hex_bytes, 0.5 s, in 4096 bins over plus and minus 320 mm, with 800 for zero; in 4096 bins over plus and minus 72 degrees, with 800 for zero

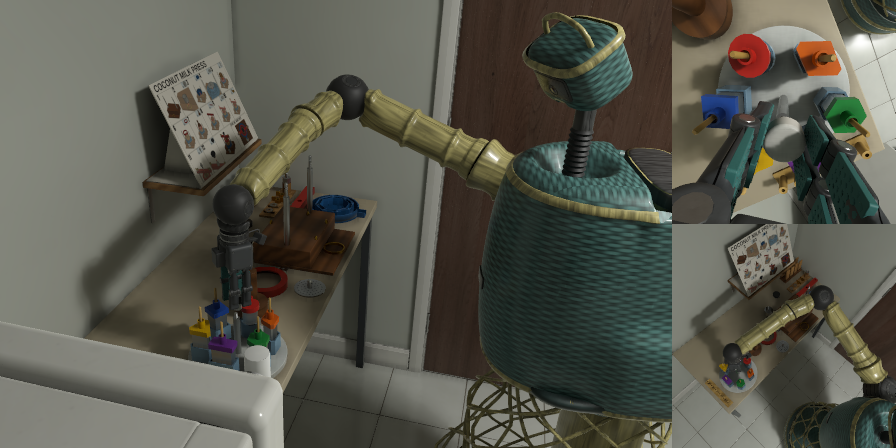R -209 829 1233, -2 100 -1, 49 0 -87, 32. Camera 1005, 1 46 89, 100 -2 0

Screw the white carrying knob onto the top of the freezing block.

7EB80082A80580D7FFCCB
